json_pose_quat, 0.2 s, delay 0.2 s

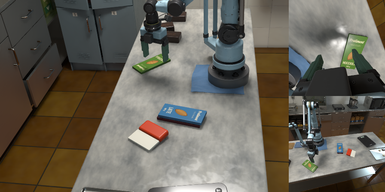R 221 -192 981, -1 1 -100, 53 -85 -1, 84. Camera 739 1073 1757, -27 -77 -58, -91 40 -9
{"arm": {"position": [0.221, -0.192, 0.981], "rotation": [0.004, -0.961, -0.275, 0.002], "gripper": 0.084}}

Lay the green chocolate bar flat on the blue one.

{"arm": {"position": [0.213, -0.243, 0.960], "rotation": [0.003, -0.992, -0.129, 0.003]}}
